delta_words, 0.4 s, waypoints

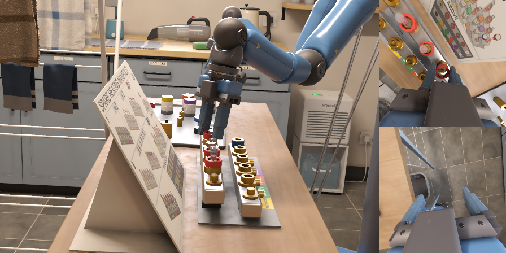R 92 385 2245, -34 94 1, 2 0 100, 94. L 65 359 1266, -15 98 -15, -71 0 71, 34. Base. Camera 1338, 1 27 96, 100 -5 0

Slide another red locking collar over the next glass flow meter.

R right 0 L down 14 tipaway 0 close 33 B500500500
